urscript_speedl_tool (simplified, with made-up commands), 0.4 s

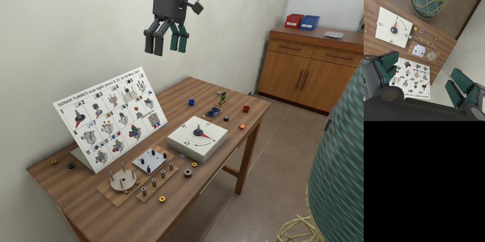R -45 202 609, -14 98 -16, -50 -21 -84, 112. Base. Camera 648, 0 59 81, 100 0 0

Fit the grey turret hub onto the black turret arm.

speedl(in_tool([-0.019, 0.151, 0.105, -0.50, -0.18, -0.20]), a=5)
rq_move(0)
set_base([0.000, 0.000, 0.000])
